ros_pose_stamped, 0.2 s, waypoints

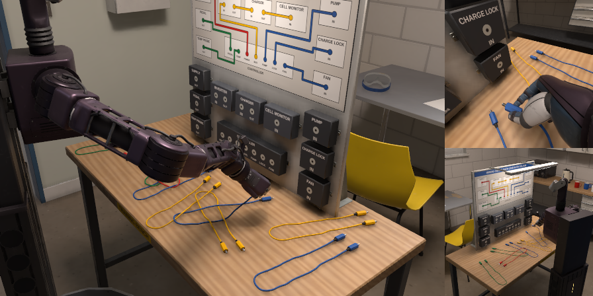R 585 -232 890, 41 54 -73, 52 -80 -29, 3, tips 13 28 104, 13 50 106, 6 38 53, -9 36 47, -18 35 43. Base. Camera 70 -1192 1568, 34 83 -45, 93 -38 0
pose: {position: {x: 0.5851, y: -0.2316, z: 0.8896}, orientation: {x: -0.905, y: -0.218, z: -0.284, w: 0.229}}
gripper: {position: 0.0031}
thumb: {thumb_x: 0.0129, thumb_y: 0.0282, thumb_z: 0.1044}
index: {index_x: 0.0130, index_y: 0.0500, index_z: 0.1060}
middle: {middle_x: 0.0055, middle_y: 0.0378, middle_z: 0.0528}
ring: {ring_x: -0.0086, ring_y: 0.0364, ring_z: 0.0469}
little: {little_x: -0.0183, little_y: 0.0348, little_z: 0.0429}
base: {forward: 0.0000, left: 0.0000, turn_left: 0.000}

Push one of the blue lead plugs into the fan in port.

pose: {position: {x: 0.5832, y: -0.2804, z: 0.8902}, orientation: {x: -0.916, y: -0.112, z: -0.292, w: 0.251}}
gripper: {position: 0.0000}
thumb: {thumb_x: 0.0138, thumb_y: 0.0394, thumb_z: 0.1011}
index: {index_x: 0.0151, index_y: 0.0375, index_z: 0.1019}
ring: {ring_x: -0.0091, ring_y: 0.0359, ring_z: 0.0463}
little: {little_x: -0.0177, little_y: 0.0339, little_z: 0.0436}
base: {forward: 0.0000, left: 0.0001, turn_left: 0.000}
